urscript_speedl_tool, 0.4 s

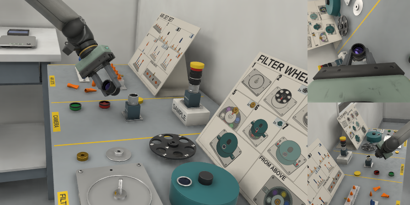R -98 331 870, 59 70 -40, -72 68 13, 37. Camera 1292, 4 39 92, 100 -9 0

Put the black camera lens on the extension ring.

speedl(in_tool([-0.067, -0.128, 0.012, 0.24, 0.44, -1.82]), a=5)
rq_move(193)
